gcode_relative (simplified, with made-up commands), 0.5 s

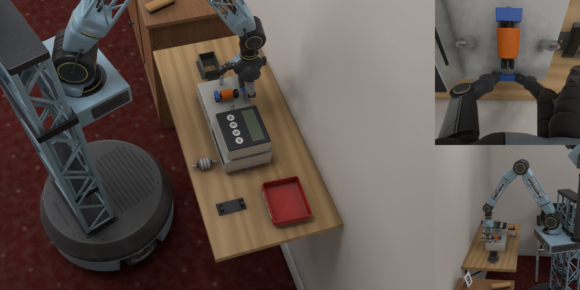R 540 -282 900, 0 0 -100, 38 93 0, 28, tips 0 -27 175, 30 123 158, 0 24 177, -30 122 159. Camera -233 -1074 2230, 35 42 -84, 80 -60 3

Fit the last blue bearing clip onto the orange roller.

G91 G1 X-13.7 Y5.0 Z28.1 A0.0 B0.0 C1.0 S12.3
M100 (thumb) 0.0 13.7 -7.9
M100 (index) 0.0 -14.1 9.3
M100 (middle) 0.0 -17.7 -13.1
M100 (ring) 0.0 -12.6 8.8
